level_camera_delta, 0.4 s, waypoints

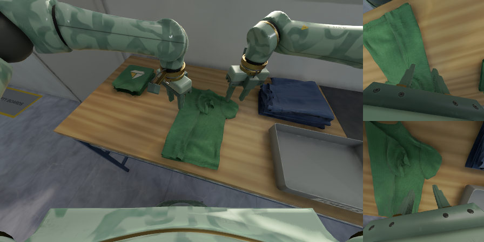R 206 336 345, -3 100 0, 100 3 8, 46. L -21 336 322, 3 100 5, -68 -2 74, 42. Base. Head 0 55. Camera 470, 0 82 57, 100 0 0

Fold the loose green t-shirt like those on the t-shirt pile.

R513509510501510501500 L516504458498556503500 B500500500
